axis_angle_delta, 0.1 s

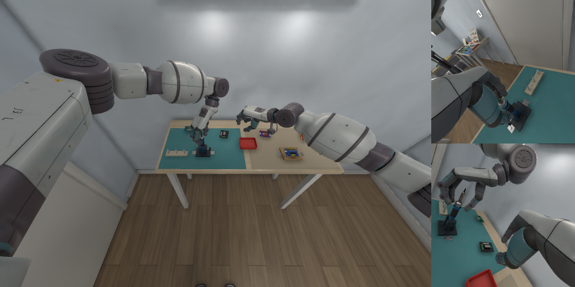R 774 -146 927, 27 27 -93, 65 66 38, 16, tips 21 32 153, 23 83 154, 9 54 93. L 704 71 914, -1 0 -100, 87 -50 -1, 40, tips 21 -28 153, 33 -88 155, 9 -88 154. Base. Head 0 49. Camera 192 0 1444, 66 0 -75, 0 -100 0

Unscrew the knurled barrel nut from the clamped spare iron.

right position: 0.0 0.0 0.0; gripper: 1.6; thumb: 0.0 0.0 -0.1; index: 0.0 0.0 0.0; middle: 0.0 0.0 0.0
left position: -0.1 -0.1 0.0; gripper: 3.3; thumb: 0.0 -0.4 0.0; index: 0.0 0.6 0.0; middle: 0.0 0.4 0.0
base: 0.0 0.0 0.0
